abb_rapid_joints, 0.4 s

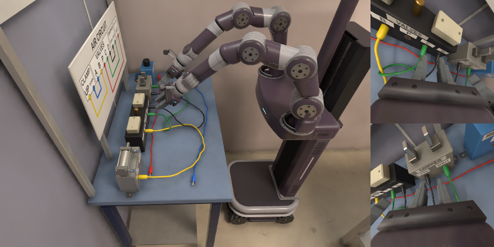R joints 1 12 59 64 78 6 118, 627 -181 103, 70 8 -71, -14 -96 -25, 28. L joints -21 24 43 67 90 -5 125, 628 -5 104, 69 -17 -70, 13 -92 36, 28. Torso joints 681. Base. Camera 498 835 787, 1 -72 -70, -100 1 -2
T_ROB_R: MoveAbsJ [1.4,12.1,58.9,63.6,77.6,5.9,117.7], vmax, fine, tool0;
T_ROB_R: g_MoveTo 27.6;
T_ROB_L: MoveAbsJ [-20.5,24.4,43.1,67.3,90.0,-4.6,124.8], vmax, fine, tool0;
T_ROB_L: g_MoveTo 27.6;
Set_torso [680.6];
Set_base [0.0,0.0,0.0];

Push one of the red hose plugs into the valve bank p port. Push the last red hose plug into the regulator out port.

T_ROB_R: MoveAbsJ [0.2,12.2,48.1,78.4,84.7,-7.2,125.1], vmax, fine, tool0;
T_ROB_L: MoveAbsJ [-19.4,21.5,35.8,81.0,100.5,-16.4,125.8], vmax, fine, tool0;
